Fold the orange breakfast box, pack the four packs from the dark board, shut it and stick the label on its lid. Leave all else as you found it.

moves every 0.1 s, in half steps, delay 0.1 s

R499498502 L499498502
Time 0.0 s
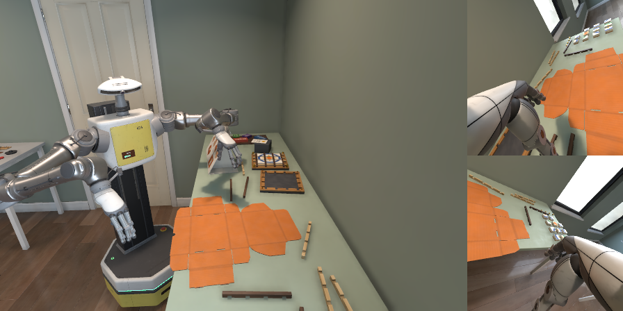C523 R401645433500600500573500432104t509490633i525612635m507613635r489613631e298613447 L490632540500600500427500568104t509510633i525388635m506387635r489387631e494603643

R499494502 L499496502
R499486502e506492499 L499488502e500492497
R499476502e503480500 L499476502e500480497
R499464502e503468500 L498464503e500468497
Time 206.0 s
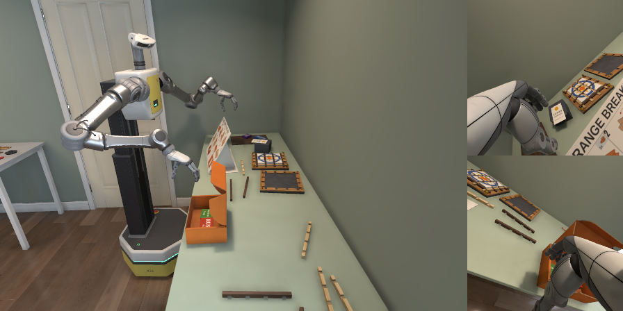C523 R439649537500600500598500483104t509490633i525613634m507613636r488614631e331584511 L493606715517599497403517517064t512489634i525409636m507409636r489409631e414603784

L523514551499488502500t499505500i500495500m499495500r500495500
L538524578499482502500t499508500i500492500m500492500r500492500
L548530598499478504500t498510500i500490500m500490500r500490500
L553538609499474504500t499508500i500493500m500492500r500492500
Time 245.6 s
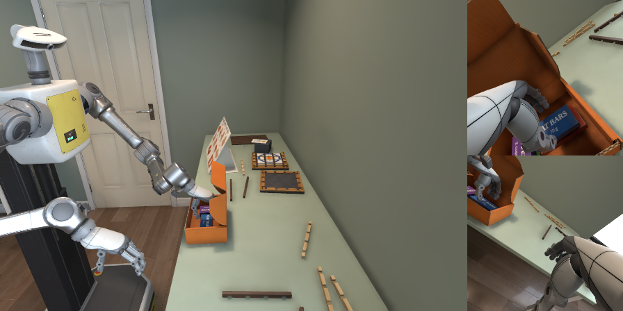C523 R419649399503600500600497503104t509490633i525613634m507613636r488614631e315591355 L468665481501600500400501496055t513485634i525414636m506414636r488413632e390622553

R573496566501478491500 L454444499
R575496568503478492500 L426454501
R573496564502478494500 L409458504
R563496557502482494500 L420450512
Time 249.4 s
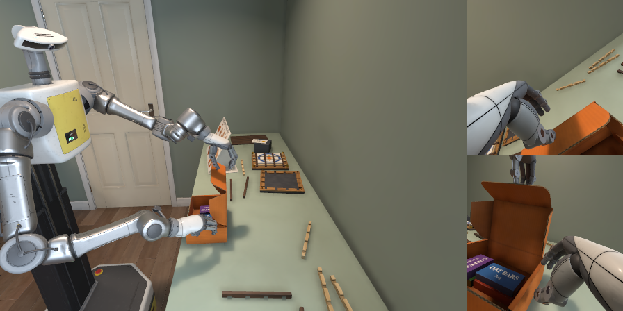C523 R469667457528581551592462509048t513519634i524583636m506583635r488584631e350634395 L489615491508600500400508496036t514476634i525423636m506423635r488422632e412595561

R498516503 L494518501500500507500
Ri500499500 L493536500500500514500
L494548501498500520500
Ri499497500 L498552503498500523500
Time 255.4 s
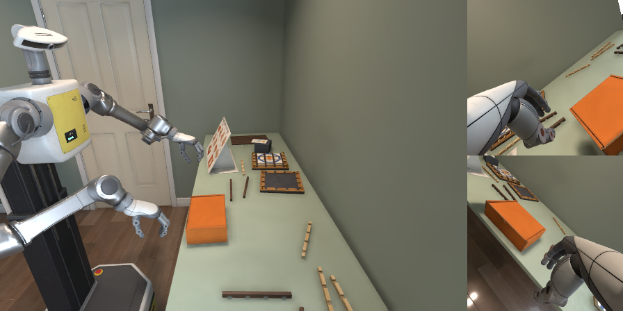C523 R426649433500600500596500528048t513519634i525583635m506583635r488584631e339607364 L451623541523597499403523505032t515474634i525426635m506425636r489424631e376606622

L503428617501508498500
L503430610500506500500
L501444589500504500500
L500460562
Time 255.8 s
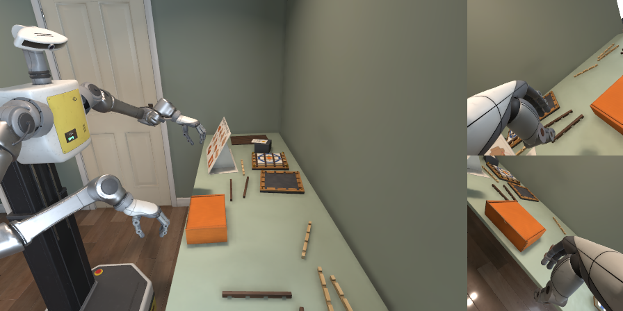C523 R426649433500600500596500528048t513519634i525583635m506583635r488584631e339607364 L452610562524597497403524510032t515474634i525426635m506425636r488424631e368594636

L501480533501502498500
hold
L499498502
hold
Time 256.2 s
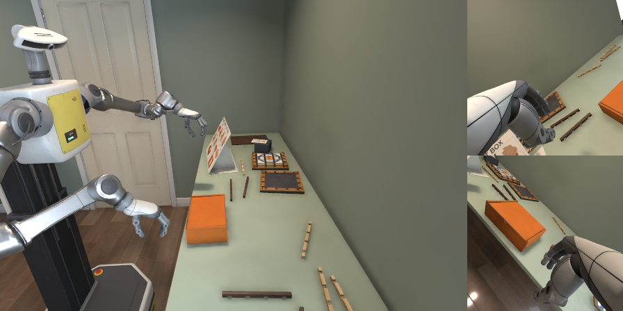C523 R426649433500600500596500528048t513519634i525583635m506583635r488584631e339607364 L453605571524597497404524511032t515474634i525426635m506425636r488424631e362587642

hold
B501504500
B503510500
B505518500
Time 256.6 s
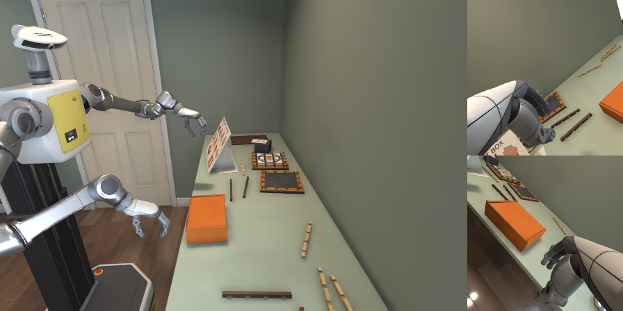C523 R426649434500600500596500528048t513519634i525583635m506583635r488584631e339607366 L453604572524597498404524511032t515474634i525426635m506425636r488424631e363587644

B507525499
B508532499
B510539499
B512545500
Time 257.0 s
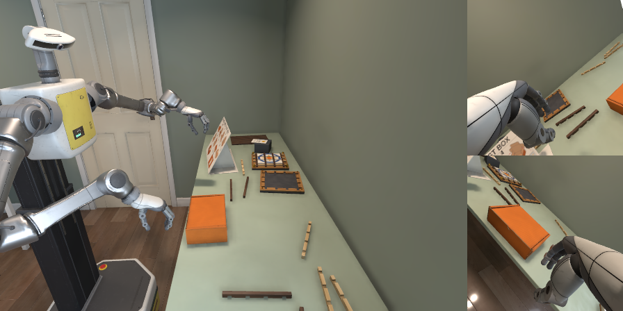C523 R429649445500600500596500528048t513519634i525583635m506583635r488584631e341607374 L456605582524597497404524511032t515474634i525426635m506425636r488424631e365587652

B514551499
L499500502 B515556499
B516561499
B517565500
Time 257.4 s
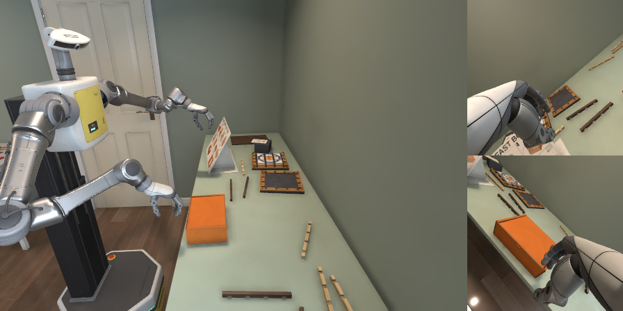C523 R434649466500600500596500528048t513519634i525583635m506583635r488584631e345607394 L461605603524597497404524512032t515474634i525426635m506425636r488424631e370587672

B518568499
B519571499
B520572499
B520574499
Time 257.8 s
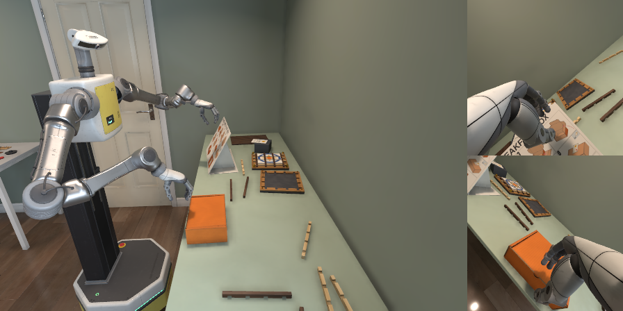C523 R440649495500600500596500528048t513519634i525583635m506583635r488584631e351607422 L467605632524597497404524512032t515474634i525426635m506425636r488424631e377587700

B520575499
B520574499
B520572499
B519570499
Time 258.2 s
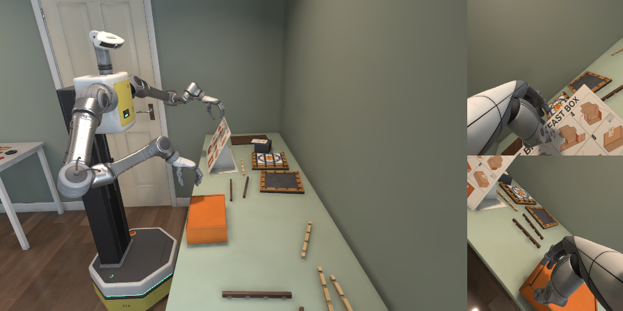C523 R448649529500600500596500527048t513519634i525583635m506583635r488584631e360607460 L475605666524597497404524512032t515474634i525426635m506425636r488424631e386587738

B517567499
B517564499
B516559499
B514554499
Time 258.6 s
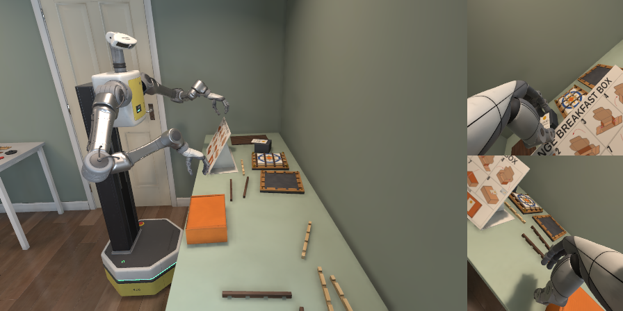C523 R453649552500600500596500527048t513519634i525583635m506583635r488584631e364607481 L481605689524597497404524512032t515474634i525426635m506425636r488424631e391587759

B513549499
B512543500
B510537500
B508530500
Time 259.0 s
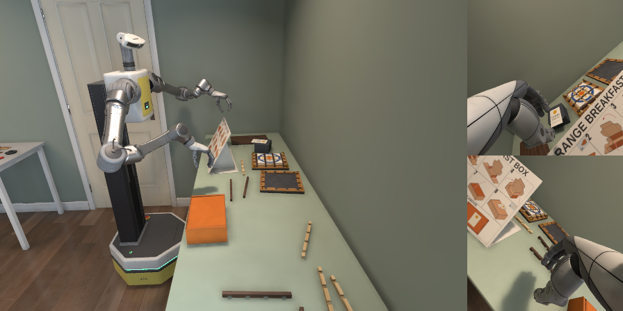C523 R458649574500600500596500527048t513519634i525583635m506583635r488584631e370607505 L486605711524597497404524513032t515474634i525426635m506425636r488424631e397587783

B506522499
B504515500
hold
R498500496
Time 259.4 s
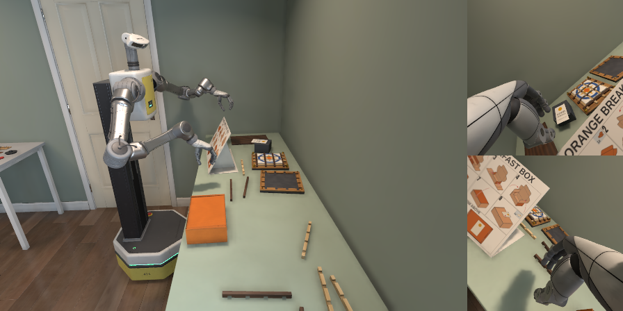C523 R459649580500600500596500527048t513519634i525583635m506583635r488584631e371607511 L488605717524597497404524513032t515474634i525426635m506425636r488424631e399587789

hold
hold
hold
hold
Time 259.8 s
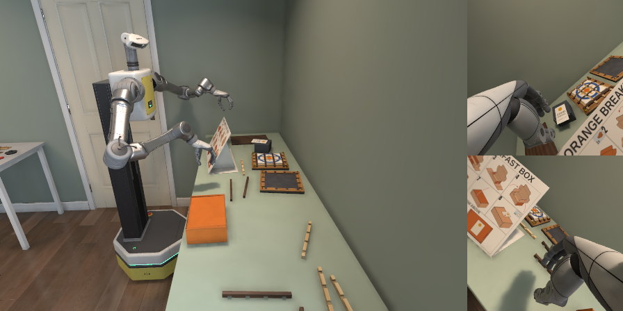C523 R459649580500600500596500527048t513519634i525583635m506583635r488584631e371607512 L488605716524597497404524513032t515474634i525426635m506425636r488424631e399587790

L519502518500504497500
L543506533499508494500
L571512555497512490500
L591516569496516488500
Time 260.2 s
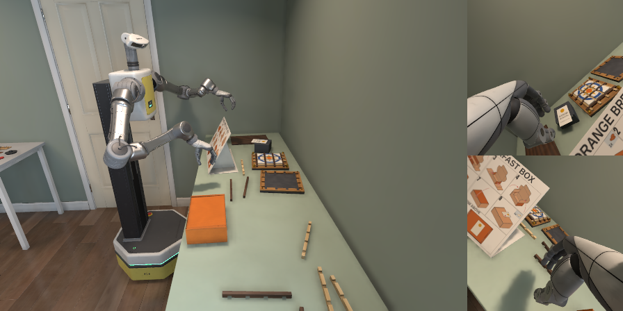C523 R459649580500600500596500527048t513519634i525583635m506583635r488584631e371607512 L496606722527596495405527517032t515474634i525426635m506425636r488424631e397586791

L601520579496516485500
L603522580496516485500
L594538571496516482500
L584554557495514479500
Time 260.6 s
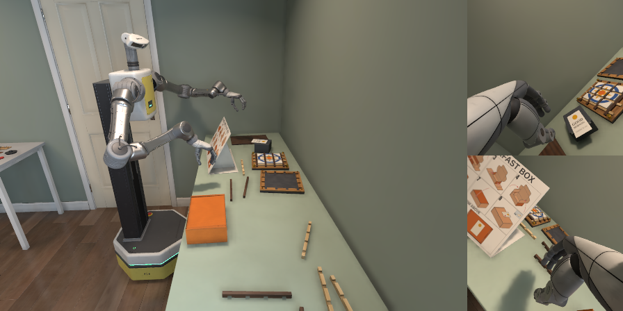C523 R459649580500600500596500527048t513519634i525583635m506583635r488584631e371607512 L517612737535593488411537528032t515474634i525426635m506425636r488424631e399584791

L562580537493510478500
L542598517493506478500
L520612497493504478500
L508616486493502478500
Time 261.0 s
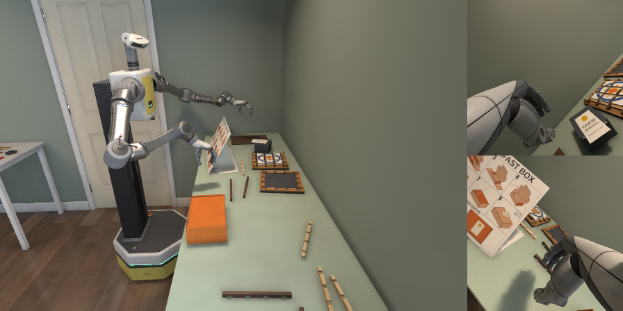C523 R459649580500600500596500527048t513519634i525583635m506583635r488584631e371607512 L528627742545588482418548531032t515474634i525426635m506425636r488424631e401592786

L499618480493500478500
L496612478492498480500
L497592480494498484500
L498568486496498488500
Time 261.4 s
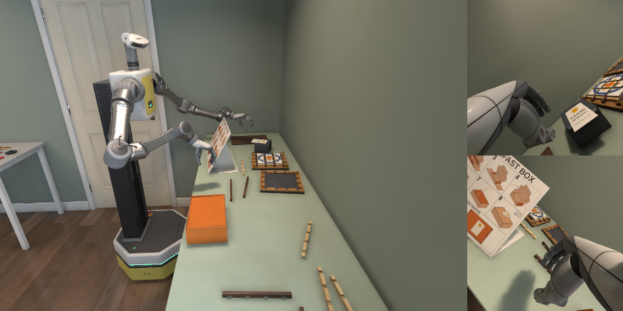C523 R459649580500600500596500527048t513519634i525583635m506583635r488584631e371607512 L529652738558579477427562528032t515474634i525426635m506425636r488424631e397614772

L499536492
L497512498500500497500
hold
hold
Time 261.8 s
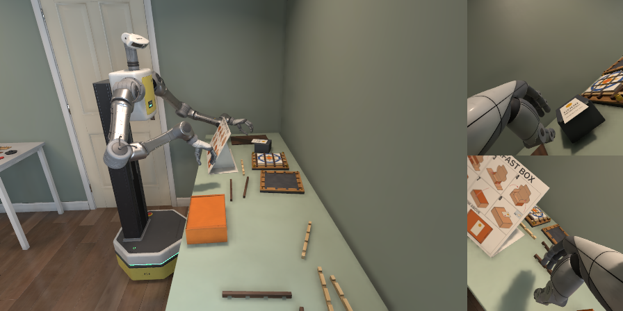C523 R459649580500600500596500527048t513519634i525583635m506583635r488584631e371607512 L529657737560576477429564527032t515474634i525426635m506425636r488424631e396618769

hold
hold
L500496497
hold
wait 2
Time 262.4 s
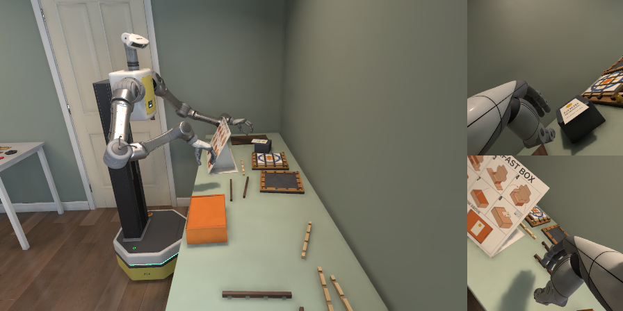C523 R459649580500600500596500527048t513519634i525583635m506583635r488584631e371607512 L529657736560577477428564527032t515474634i525426635m506425636r488424631e396618769

L496522485495500487500
L496544468490500473500
L493556451489500467500
L495544445489500470500
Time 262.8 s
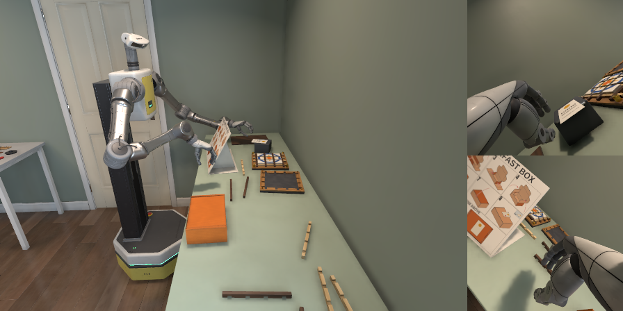C523 R459649580500600500596500527048t513519634i525583635m506583635r488584631e371607512 L529661733566570474434571525032t515474634i525425635m506425636r488424631e396622763

L499532446492500480500
L509518453495498489500
L521506466
L531502478
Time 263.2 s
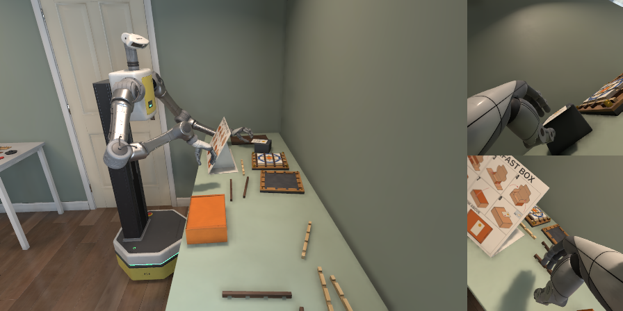C523 R459649580500600500596500527048t513519634i525583635m506583635r488584631e371607512 L530667722576558471446582520032t515474634i525425635m506425636r488424631e397629751

L534498487
L529498491500500500500
L516496494
hold
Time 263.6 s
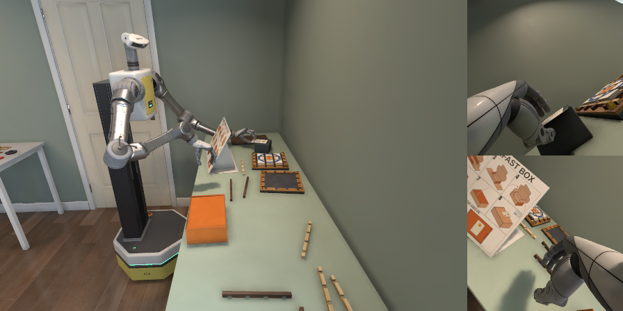C523 R459649580500600500596500527048t513519634i525583635m506583635r488584631e371607512 L536668719577557471446582520032t515474634i525426635m506425636r488424631e405628746

L499498502
hold
hold
Lt500498500i500502500m500502500r500502500
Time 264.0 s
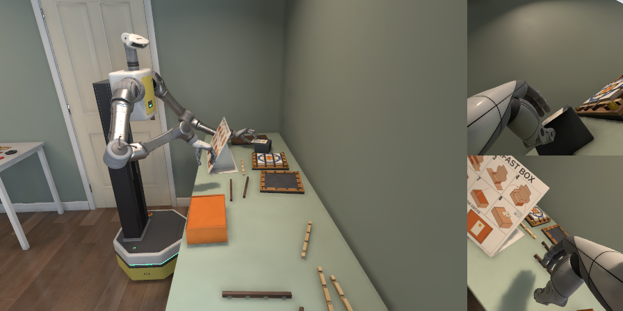C523 R459649580500600500596500527048t513519634i525583635m506583635r488584631e371607512 L537668718577557471446582520032t515474634i525426635m506425636r488424631e406628746

Lt501495500i500505500m500505500r500505500
Li500505500m500506500
Lt501496500i500505500m500506500r500505500
Lt501496500i500505500m500506500r500505500
Li500505500m500506500r500505500
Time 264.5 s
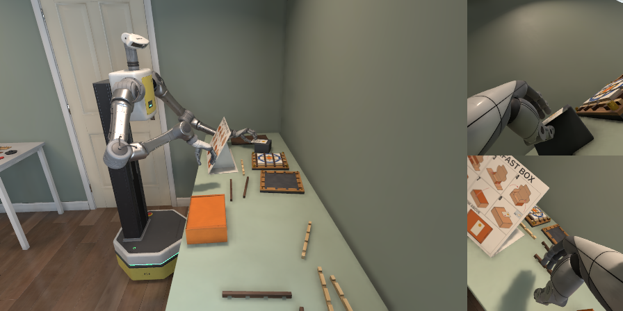C523 R459649580500600500596500527048t513519634i525583635m506583635r488584631e371607512 L537668718577557471446582520020t515468634i525432636m506433636r489430631e406628746

Lt501496500i500506500m500506500r500505500
Lt501496500i500506500m500506500r500505500
Li500506500m500506500r500505500
Lt501496501i500506500m500506500r500505500
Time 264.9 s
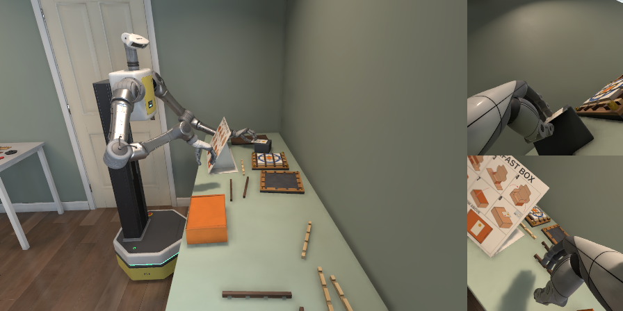C523 R459649580500600500596500527048t513519634i525583635m506583635r488584631e371607512 L537668718577557471446582520007t516463634i525439636m506440636r489437631e406628746

Lt501496500i500506499m500501499r500505500
Lt501494500r500505500
Lt501494498m500504498r500506500
Lt501487496i498508497m500507498r500506500
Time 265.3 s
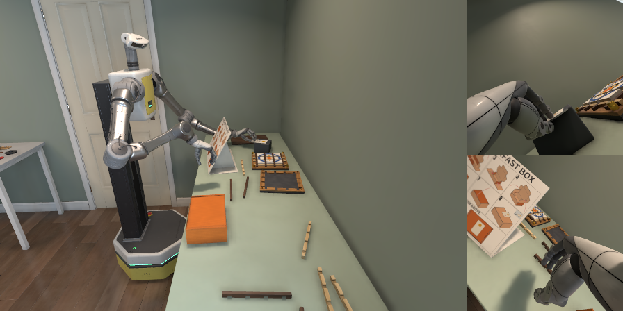C523 R459649580500600500596500527048t513519634i525583635m506583635r488584631e371607512 L537668719577557471446582520004t516462635i526442636m506441636r489443631e406628746

Lt502480492i496513495m500509497r500505499
Lt502479492i496514494r500505498
Lt501481492m499508496r500506497
Lt501481493
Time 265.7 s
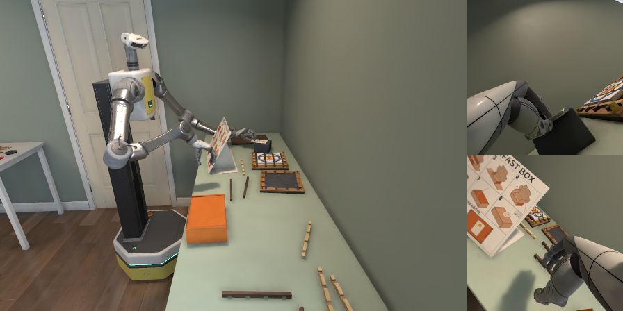C523 R459649580500600500596500527048t513519634i525583635m506583635r488584631e371607512 L537667719577557471447582520000t517458634i524444636m507443636r488446632e406628746

Lt501482493r501505498
Lt501482493
L497502500t501482493
L498490499t500482493
L500474500t500482493
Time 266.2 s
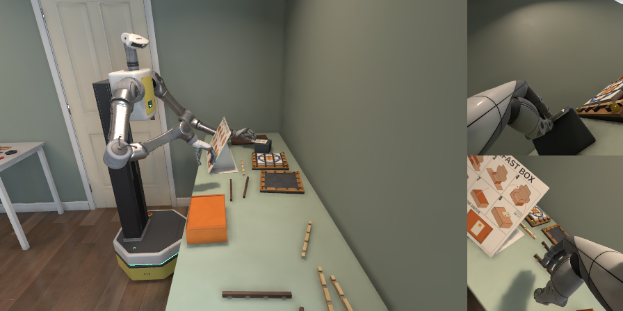C523 R459649580500600500596500527048t513519634i525583635m506583635r488584631e371607512 L538667719577557471447582520000t517458634i524445635m506444635r489446632e405628746

L500458500500502500500t500482493m500506497
L499448502t500483493m500505498r500504498
L497440505500504500500t500484494r500501500
L497436510500506500500t499484494
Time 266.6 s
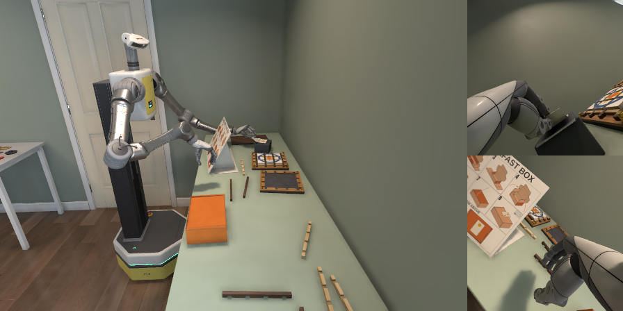C523 R459649580500600500596500527048t513519634i525583635m506583635r488584631e371607512 L538660718577557470447582521000t517457633i524445635m507445635r489451630e404627748

L501428520500508503500t499484494m499506497
L504420530501510506500t499484494
L506410541504512508500t499484494
L506402546504512508500t499484494
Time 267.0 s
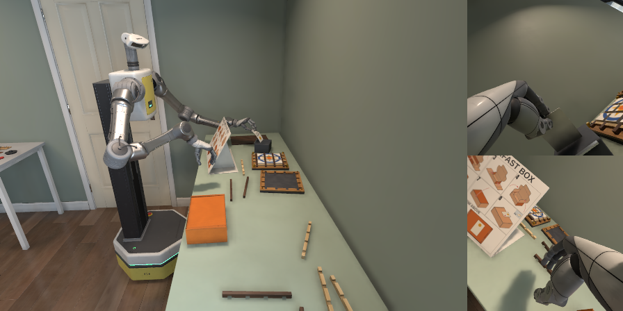C523 R459649580500600500596500527048t513519634i525583635m506583635r488584631e371607512 L539644723573560467446580525000t517457633i524445635m506445635r489451630e405617763

L504394542505510511500t498484494
L499386533505506511500t498484494
L492376521505500511500t498484494
L486370512505496511500t498484494
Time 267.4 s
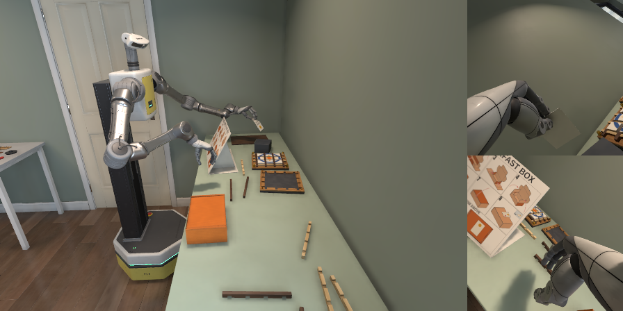C523 R459649580500600500596500527048t513519634i525583635m506583635r488584631e371607512 L539625730567565465442576530000t517457633i524445635m506445636r489451630e407602776

L476370503503492510500t497484494
L460382491504490508500t497484494i499511496
L435408474504482508500t497484494
L413430463503476507500t497484494
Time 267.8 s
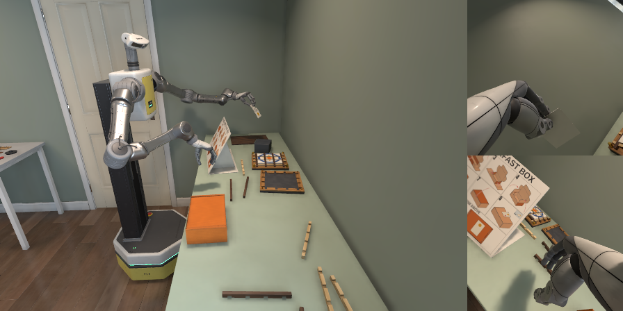C523 R459649580500600500596500527048t513519634i525583635m506583635r488584631e371607512 L533598731564572472435570529000t517457633i525446635m506445636r489451630e403594784

L396452453502470504500t497484494i497509496
L393464451500470503500t497484494
L410476458500474503500t497484494
L436484469500480503500t496484494
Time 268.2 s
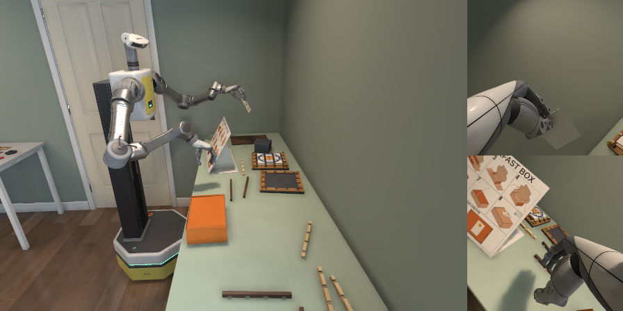C523 R459649580500600500596500527048t513519634i525583635m506583635r488584631e371607512 L513588723566574485428568515000t517457633i525446635m506445636r489451630e396608778

L466492483t496484494
L487500494500498500500t496484494
Lt496484494
Lt496484494
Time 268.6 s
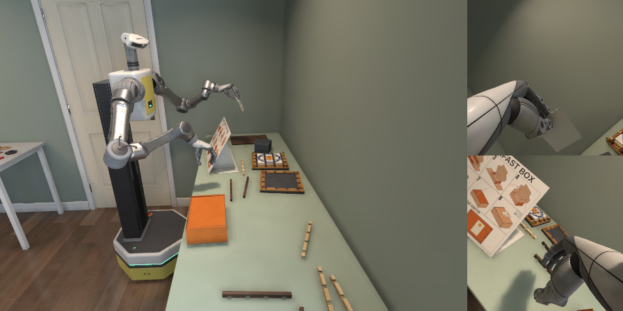C523 R459649580500600500596500527048t513519634i525583635m506583635r488584631e371607512 L507587720566574490427567511000t517457633i525445635m506445636r489451630e395610776

Lt496484494
Lt495485494
L497498498t495485494
L497500498t495485494
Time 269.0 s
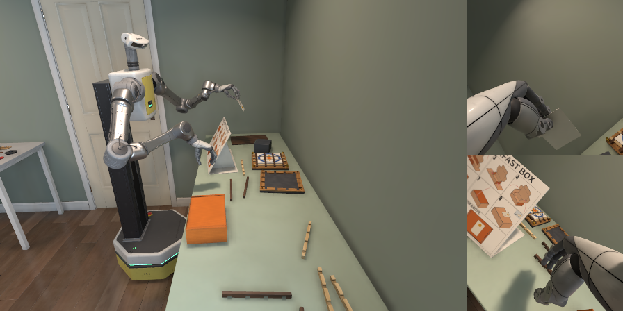C523 R459649580500600500596500527048t513519634i525583635m506583635r488584631e371607512 L507587720566574490427567511000t517457633i525445635m506445636r489451630e395610776

Lt495485494
Lt495485494
Lt495485494
L497498500t495485494
Lt494485494 B500498500
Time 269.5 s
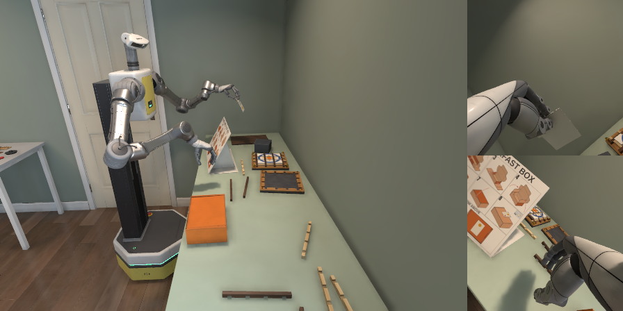C523 R459649580500600500596500527048t513519634i525583635m506583635r488584631e371607512 L507587720566574490427567511000t517457633i525446635m506445636r489451630e395610776

Lt494485494 B498494499
Lt494485494 B496487499
Lt494485494 B494480498
Lt494485494 B493472498
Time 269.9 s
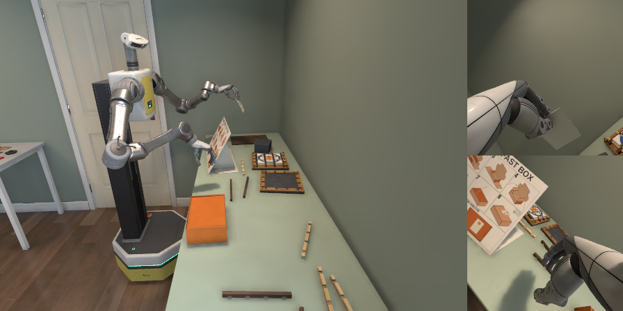C523 R458649576500600500596500527048t513519634i525583635m506583635r488584631e369607507 L506587716566574489427567511000t517457633i525446635m506445636r489451630e394610771

Lt494485494 B491465497
Lt493485494 B489459497
Lt493485494 B487454496
Lt493485494 B486449495
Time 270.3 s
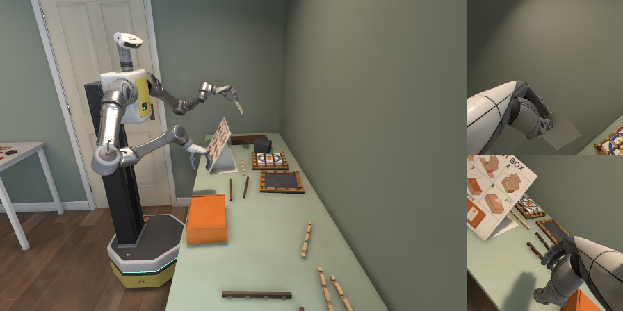C523 R453649558500600500597500526048t513519634i525583635m506583635r488584631e364607490 L503587697566574489427567512000t517457633i525446635m506445636r489451630e392610755

Lt493485494 B485443494
Lt493485494 B484438494
Lt493485494 B482434494
Lt493485494 B482432494
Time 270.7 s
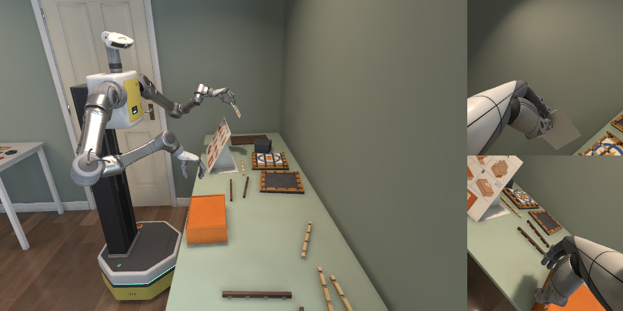C523 R446649531500600500597500524048t513519634i525583635m506583635r488584631e356607465 L497587669566574488427567513000t517457633i525446635m506445636r489451630e387610729

Lt493485494 B481429494
Lt493485494 B480428494
Lt493485494 B479426493
Lt493485494 B480426493
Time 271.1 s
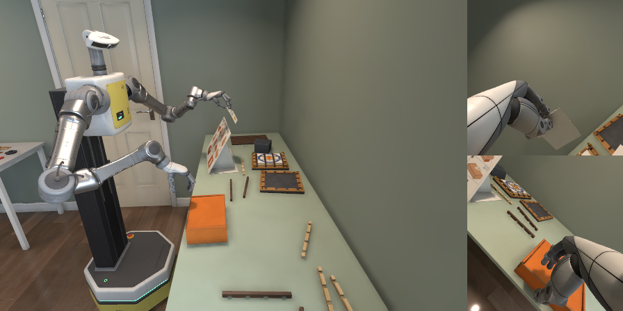C523 R436649499500600500597500522048t513519634i525583635m506583635r488584631e345607435 L490587637566574487427567514000t517457633i525446635m506445636r489451630e381610699

Lt493485493 B480426493
Lt493485493 B480427494
Lt493485494 B481428494
Lt493484494i498510496 B482432494
